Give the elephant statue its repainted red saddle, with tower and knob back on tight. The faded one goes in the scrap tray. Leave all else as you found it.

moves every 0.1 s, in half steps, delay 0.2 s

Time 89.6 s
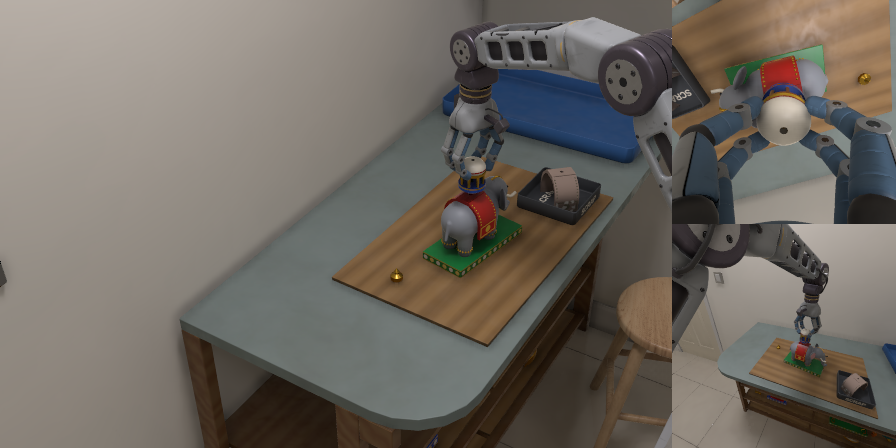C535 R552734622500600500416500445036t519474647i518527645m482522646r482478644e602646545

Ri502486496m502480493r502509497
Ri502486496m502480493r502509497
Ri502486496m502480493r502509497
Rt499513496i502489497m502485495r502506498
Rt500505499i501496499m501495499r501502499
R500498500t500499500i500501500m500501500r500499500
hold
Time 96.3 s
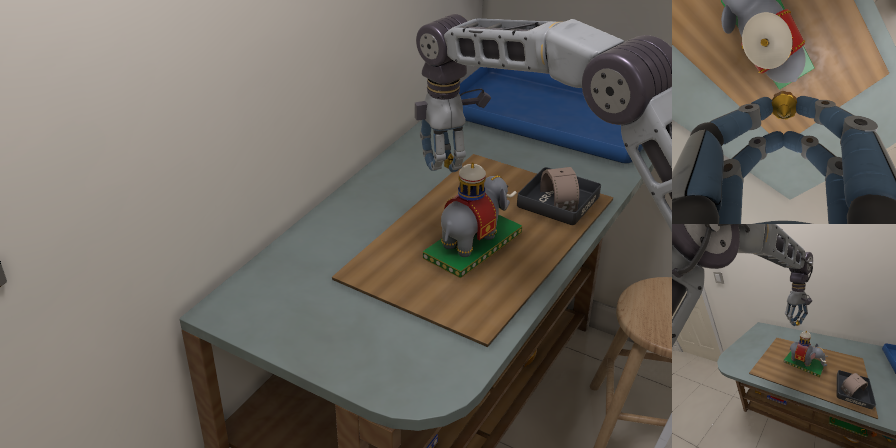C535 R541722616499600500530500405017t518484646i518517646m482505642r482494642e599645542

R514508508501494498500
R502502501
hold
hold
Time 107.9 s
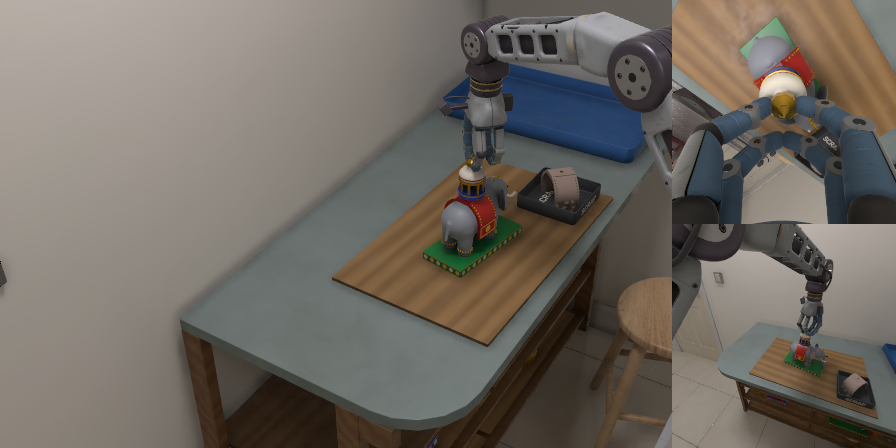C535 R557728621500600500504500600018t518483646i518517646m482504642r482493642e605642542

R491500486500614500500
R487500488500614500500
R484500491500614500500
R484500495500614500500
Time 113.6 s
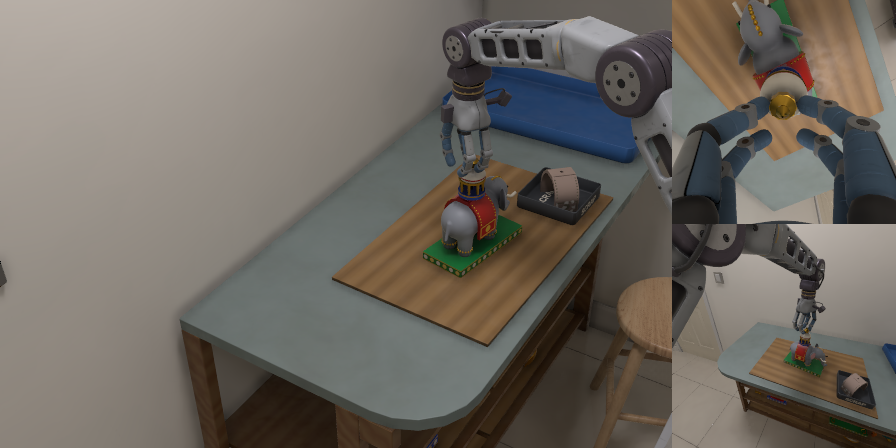C535 R548728620500600500538500408022t518481647i518519647m482519647r482481646e601645543

Rt500509496i500489495m500490496r500510496
Rt500517493i500479490m500481491r500519491
R499500502500504500500t500521490i500472486m500475487r500525487
R499500504500524500500t500520491i500473487m500482491r500517491
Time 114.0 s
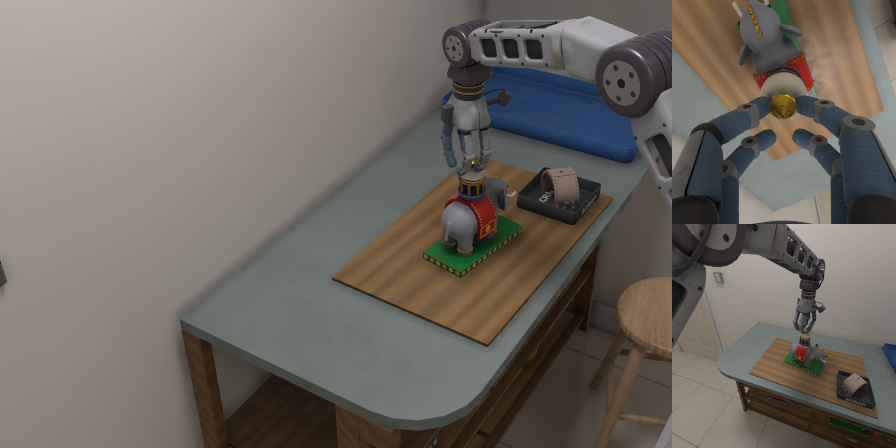C535 R548728620500600500538500408019t518482647i518517647m482512645r482487645e601645543

R500498507500548500500t500520491i500472487r500515493
R499498512500578500500
R501498516500600500500
R502498517500610500500
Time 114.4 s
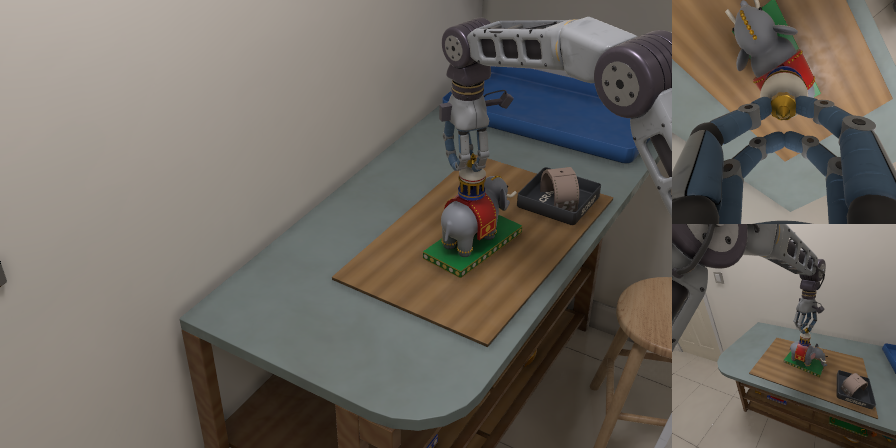C535 R548728621500600500514500401017t518483646i518516646m482505642r482495642e600646544

R508498516500614500500
R509498514499614502500
R513500512499614502500
R516500509500614500500
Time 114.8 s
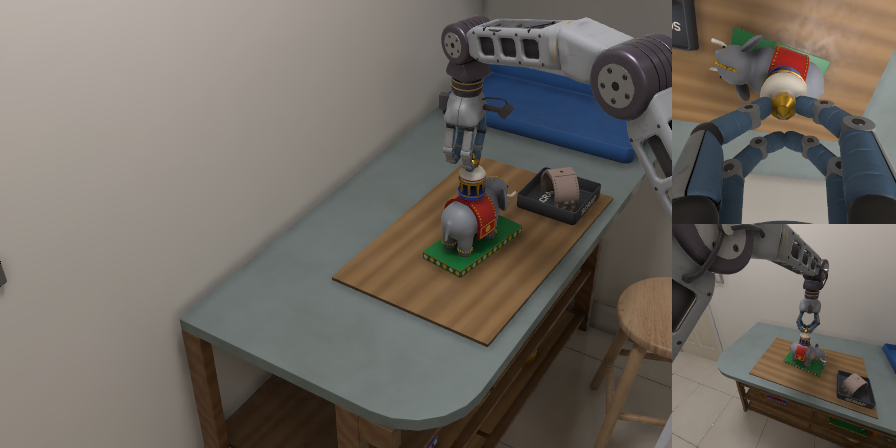C535 R548728625500600500438500422017t518484646i518517646m482505642r482495642e600648547

R516498505500614500500
R516498502500614500500
R517500498500614500500
R516500495500614500500
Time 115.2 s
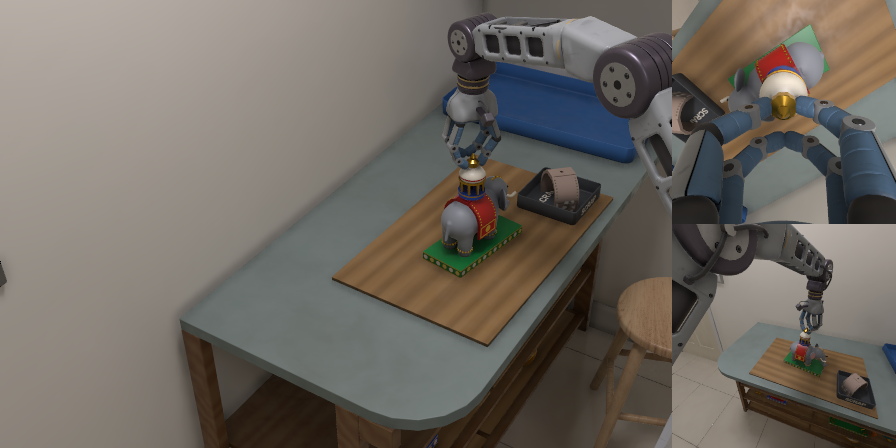C535 R552728626500600500400500494017t518484646i518517646m482505642r482495642e602647547

R516500492499612502500
R513500490499612502500
R511500486500614500500
R508500483500614500500
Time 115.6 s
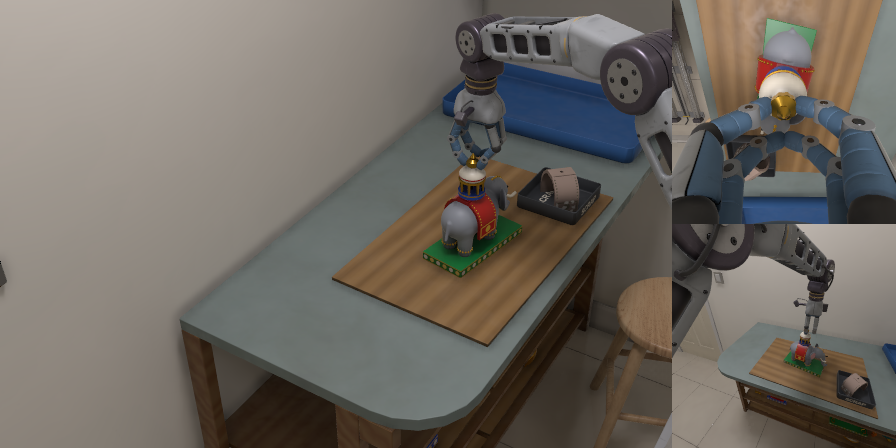C535 R555728625500600500428500570017t518484646i518517646m482505642r482495642e604645545

R503500482500614500500
R500500483499614502500
R498500483499614502500
R492500484500614500500
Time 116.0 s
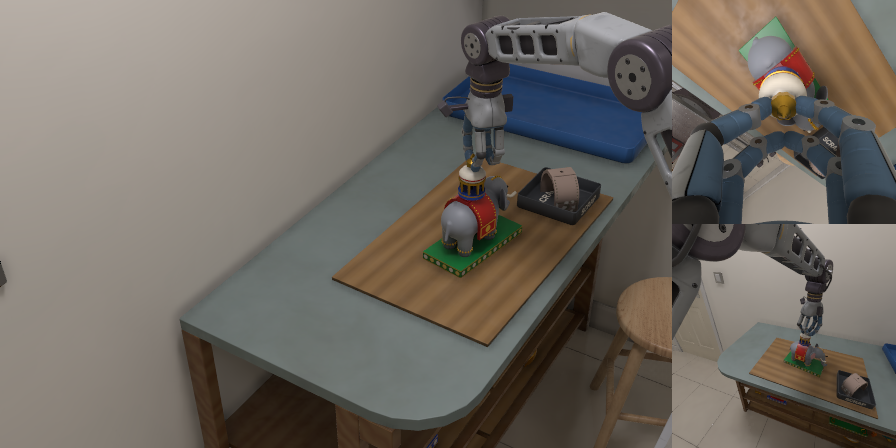C535 R556728621500600500504500600017t518484646i518517646m482505642r482495642e605642542

R490500487500614500500
R487500488499614502500
R484500491499614502500
R484500495500614500500
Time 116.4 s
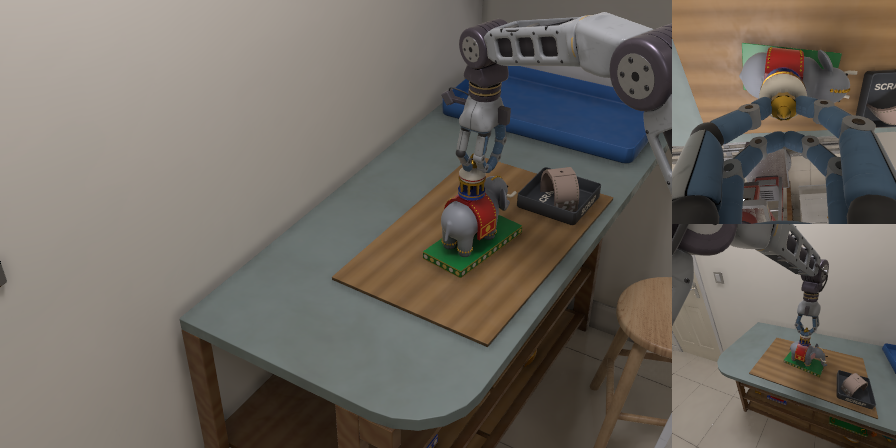C535 R555728618500600500577500564017t518484646i518517646m482505642r482495642e605642540

R482500497500614500500
R482500501500614500500
R484500505499610502500
R488500506499590502500
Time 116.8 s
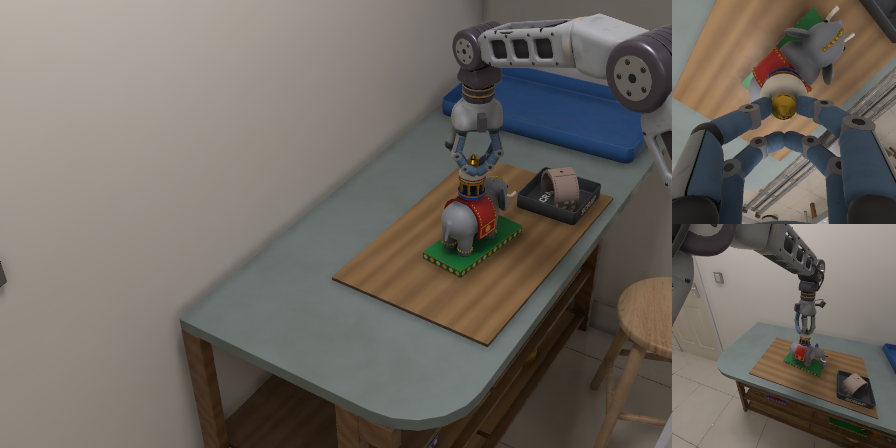C535 R551729617500600500599500485017t518484646i518517646m482505642r482495642e603643541

R492500507500566500500
R495500504500536500500
hold
hold
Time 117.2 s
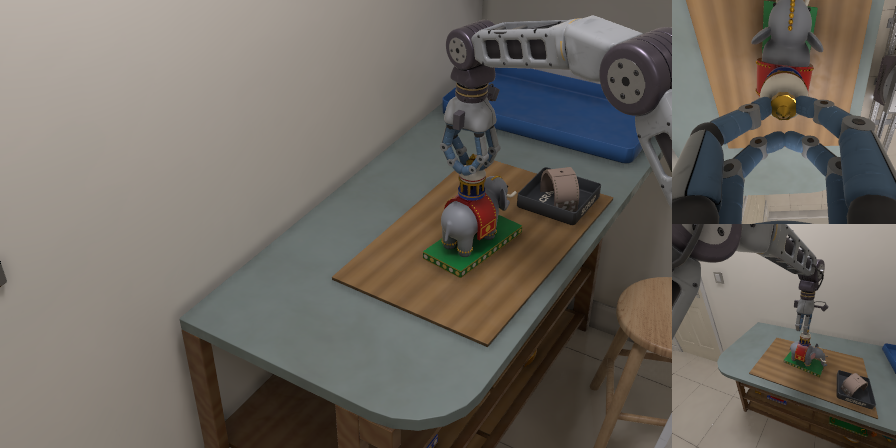C535 R549729618500600500574500432017t518484646i518517646m482505642r482495642e601644542

R500498500t500515494i500478490m500488494r500511494
R500498500500498500500t500505498i500492497m500496498r500504498
R501498498500496500500t500499500i500500501m500501500r500499500
R501500498500492500500i500501500
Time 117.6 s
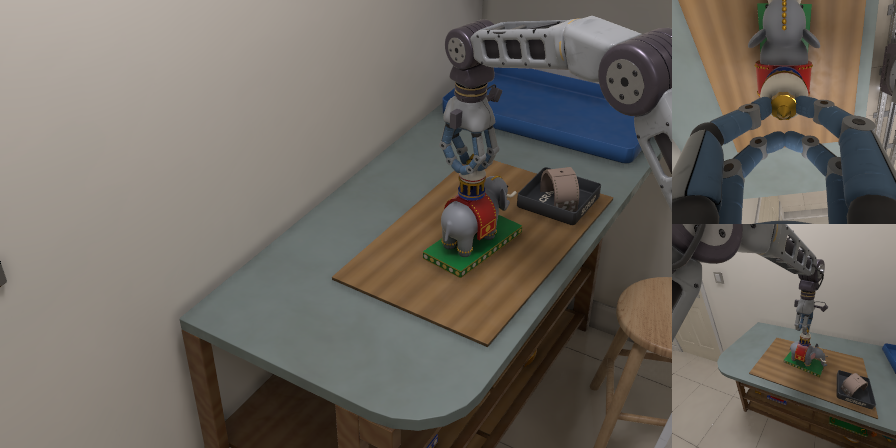C535 R549728618500600500573500431018t518483646i518517646m482506642r482494642e601644542

R504500498500480500500
R505500496500462500500t500500499i500501500m500501500r500499500
R509500494501430498500t500498500i500502500m500502500r500498500
R514500495501402498500t500495500i500505500m500509502r500491502
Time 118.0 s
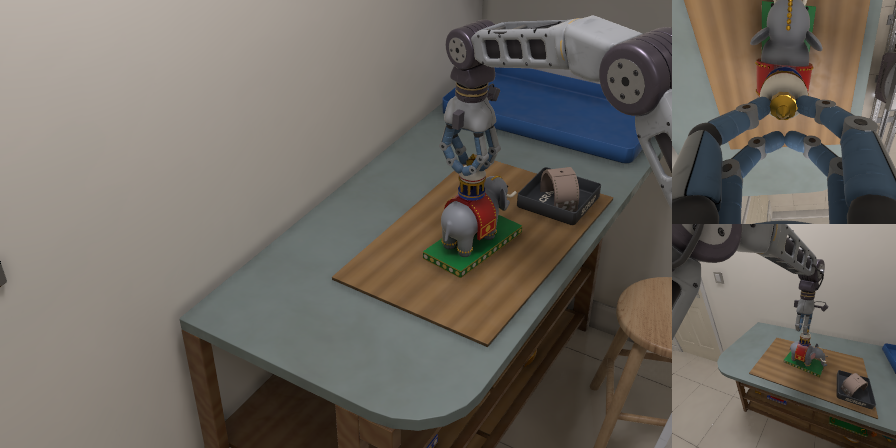C535 R549728618500600500583500444022t518481647i518519647m482508643r482493642e602643542

R517500498500388500500t500494500i500505499m500511503r500488503
R519500502500386500500t500497500i500503499m500511503r500488503
R518500503500386500500t500501500i500501500m500508502r500492502
R515500506500386500500t500502500m500505501r500495501
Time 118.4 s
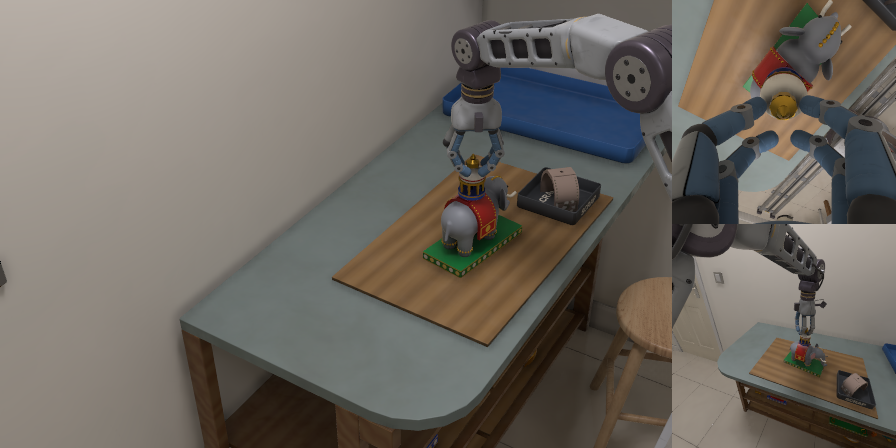C535 R553728617500600500598500517032t518475646i518524646m482517645r482482645e604642540

R513500510500386500500i500499500m500503501r500497501
R512500514500386500500i500499500
R508500516500386500500
R505500516501386498500m500501500
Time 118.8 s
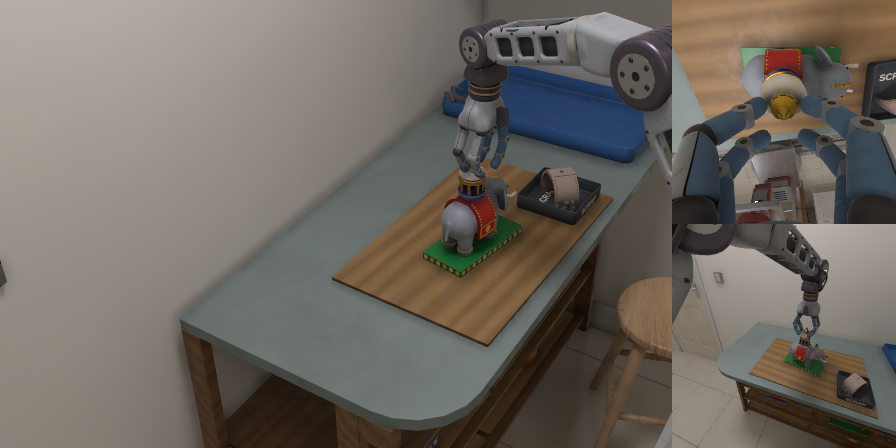C535 R556728619500600500553500585030t518477646i518523647m482522646r482478646e605642541

R502500517501386498500
R497500518500386500500
R492502517500386500500
R491500516500386500500
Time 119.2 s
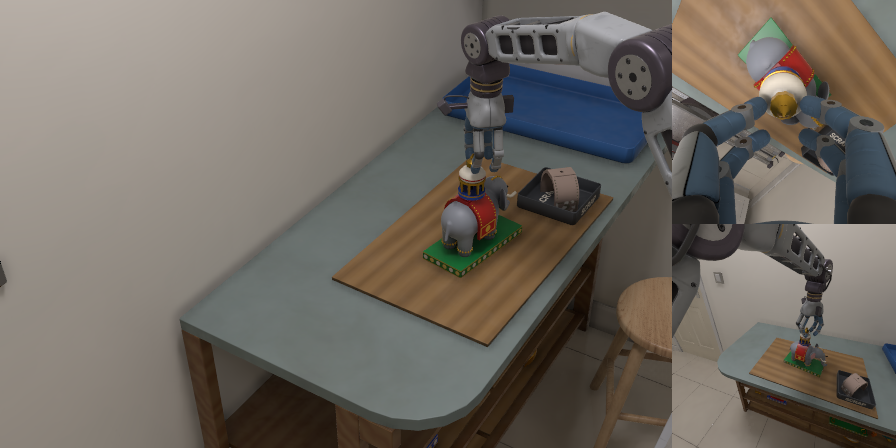C535 R556728623500600500472500596030t518477646i518523647m482523647r482477646e605644544

R489500512500386500500
R486500509500386500500
R482500507501386498500
R482500504501386498500
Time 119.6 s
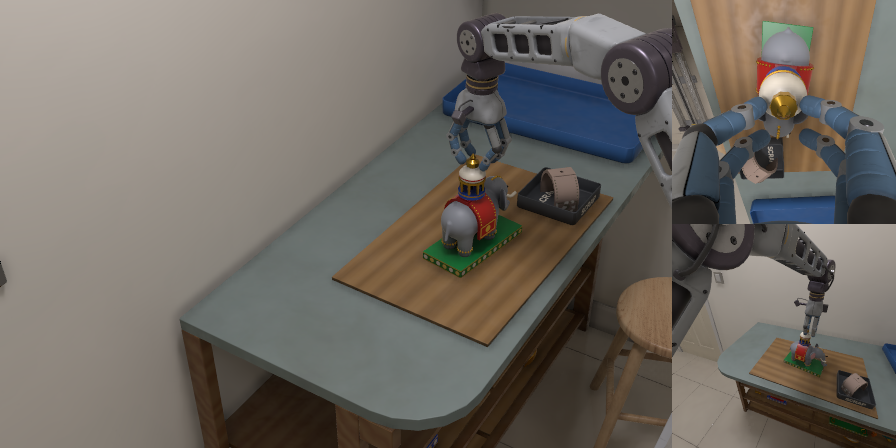C535 R554728626500600500410500543030t518477646i518523647m482523647r482477646e603646546

R483500500500386500500
R484500495500386500500
R484500491500386500500
R486500489500386500500
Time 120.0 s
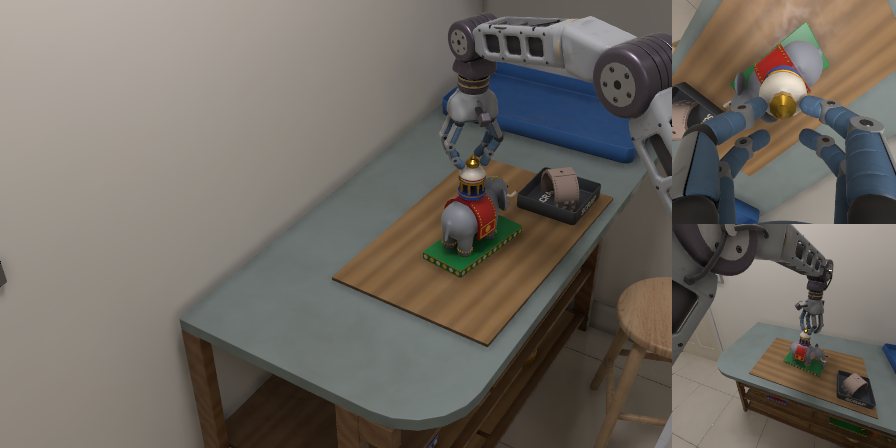C535 R550728626500600500408500462030t518477646i518523647m482523647r482477646e601648547

R490500487500386500500
R492500484500386500500
R496500482501386498500
R499500484501390498500
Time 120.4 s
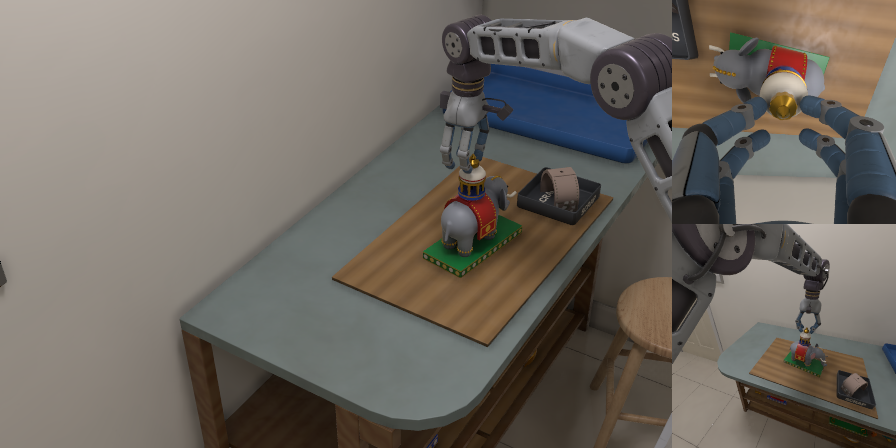C535 R548728623500600500467500406030t518477646i518523647m482523647r482477646e600647546

R502498487500408500500
R502500491500434500500
R501500496500464500500
hold
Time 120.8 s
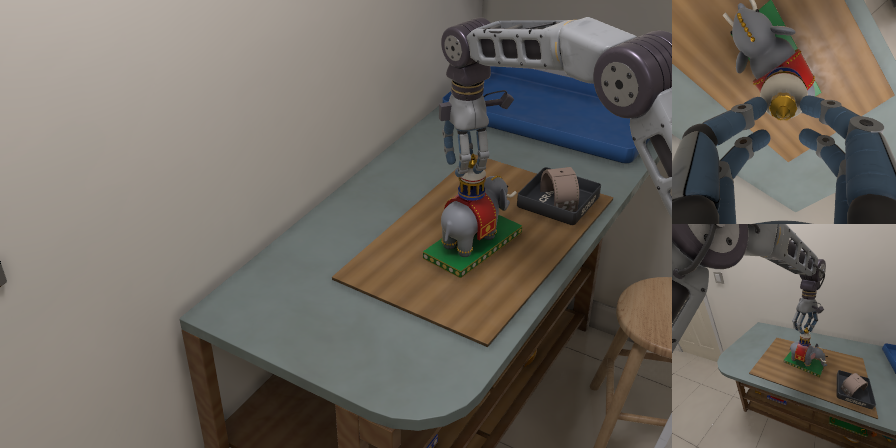C535 R548728620500600500533500406030t518477646i518523647m482523647r482477646e600645543

hold
hold
Rt500503500i500497500m500497500r500503500
Rt500505500i500495500m500495500r500505500
R500500497
